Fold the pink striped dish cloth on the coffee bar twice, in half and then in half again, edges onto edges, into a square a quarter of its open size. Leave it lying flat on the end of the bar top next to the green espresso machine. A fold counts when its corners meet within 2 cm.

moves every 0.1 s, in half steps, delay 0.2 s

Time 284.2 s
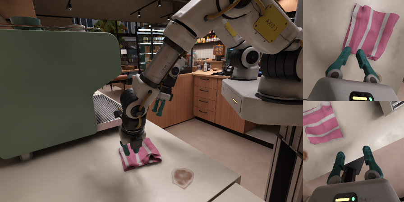C517 R504567421465593489469500595045e571459445 L481580366485593534592501540013e543474343

hold
hold
R511498509500502500527 L517500507496500498500
R524496520500504498500 L533502516492500497500
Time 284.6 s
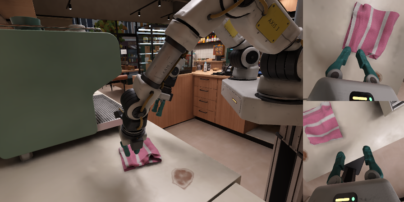C517 R504567421465593489469500595045e571459445 L481579365484593534592500540013e543474342

R541494537500508496500 L554504528488500495500
R554494550502510494500 L569506535485500493500
R560492556502510494500 L562510532485500493500
R562492560501510492500 L550516525488500495500
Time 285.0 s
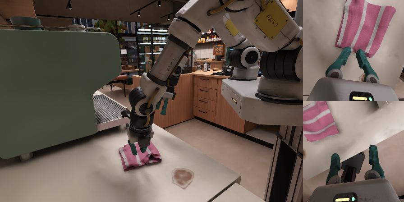C517 R509566426466594490473501596072e573457446 L489580368487595529592500540013e544470345

R562492558501512492500 L529522516
R562494558503512492500 L517526509498500498500
R560494554503510492500 L510528503
R556494550501510492500 L508528501
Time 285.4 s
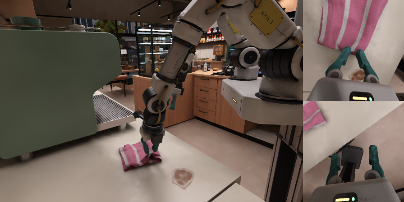C517 R521565437470595493480501598072e580452451 L497584373489597522592501540013e545467352

R541496539502508494500 L508526503
R528496526 L506524504
L504516502
hold
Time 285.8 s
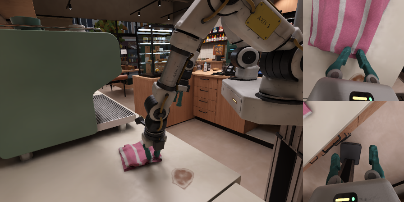C517 R531564446474596496486500599072e587449454 L499590373490597522592500540013e542471352

R502500500
L502498500
L504484502
L504470506
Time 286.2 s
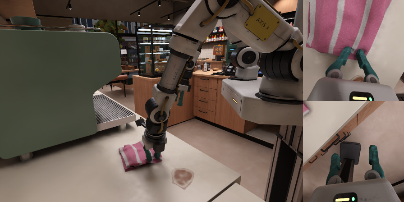C517 R531564447474597497486500599072e587448454 L499591373490597522592500540013e541473351

L503460514
L504460526
L501470546
L500486560
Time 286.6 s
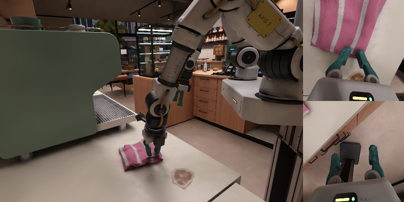C517 R531564447474597497486500599072e587448454 L499586375490597522592500540013e543469353

L500506554
L503518536
L505524516
L506526506
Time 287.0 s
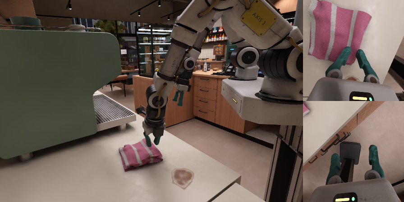C517 R531564447474597497486500599072e587448454 L499585385490597522592500540013e544467359

L506528502
L506526502
L504514502
hold
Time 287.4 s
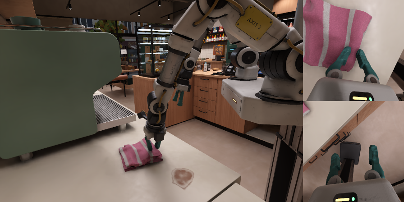C517 R531564447474597497486500599072e587448454 L499590386490597522592500540013e541471360

hold
hold
L502484500
L500470502
L497460512e518474521
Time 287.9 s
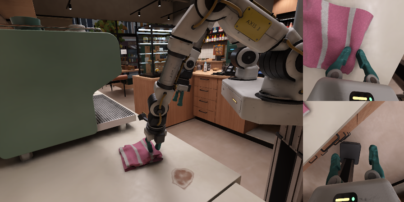C517 R531564447474597497486500599072e587448454 L500591386490597522592500540013e540472360

L494462527e514480531
L485474549
L478488562
L482504557
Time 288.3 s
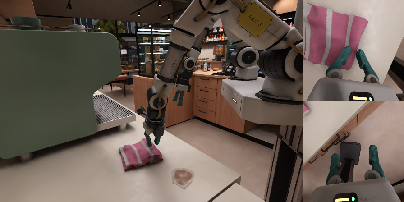C517 R531564447474597497486500599072e587448454 L499585389490597522592500540013e543468363

L489514539
L499522520
L505528508
L506528502
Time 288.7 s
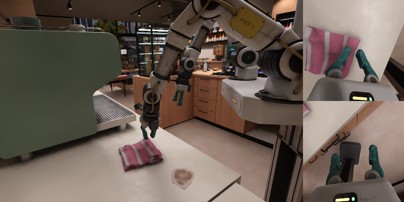C517 R531564447474597497486500599072e587448454 L495585399490597522592500540013e542470371

L506524502
L504514500
L502504500
hold
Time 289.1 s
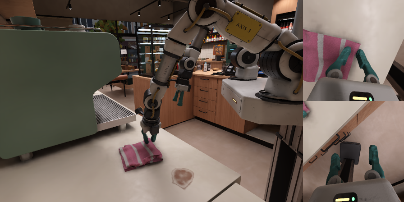C517 R531564447474597497486500599072e587448454 L496591400490597522592500540013e539474372

L504496500
L502482498
L502464496
L503450490
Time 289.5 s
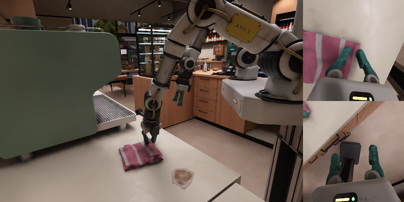C517 R531564447474597497486500599072e587448454 L496591400490597522592500540013e539474372

L505442482500500500540
L503438462500500500540
L502434444500500500540
R502498500 L503434426500500500540
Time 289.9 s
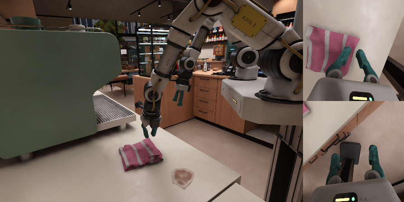C517 R531564447474597497486500599072e587448454 L496581398490597522592501540013e543468370

L504434416500500498540
L504434412500500498519
L504434412
L504438417
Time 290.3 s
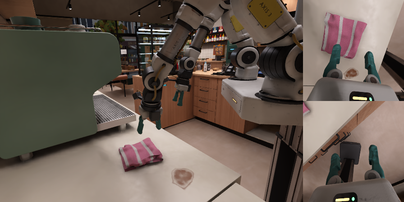C517 R531564447474597497486500599072e587448454 L496568383490597522592500540069e551459362

L503446430
L502462450
L502476470
hold
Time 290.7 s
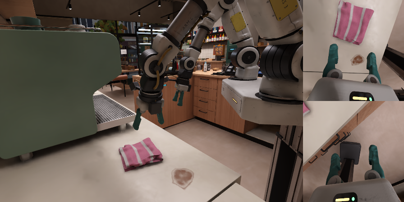C517 R531564447474597497486500599072e587448454 L497556367490597522592500540072e560453356

L502494496
L502498500
hold
hold
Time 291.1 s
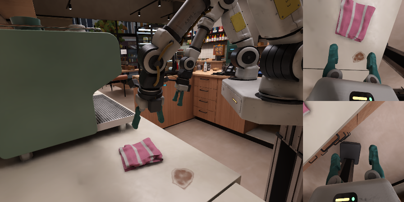C517 R531564447474597497486500599072e587448454 L497554365490597522592500540072e561452355

hold
hold
hold
hold
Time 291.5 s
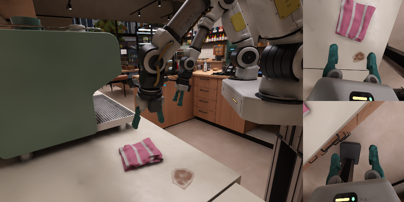C517 R531564447474597497486500599072e587448454 L497555365490597522592500540072e561453355

hold
hold
hold
hold
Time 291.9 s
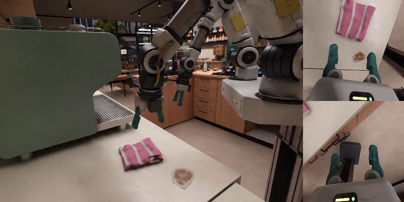C517 R531564447474597497486500599072e587448454 L496555365490597522592500540072e561453355

done
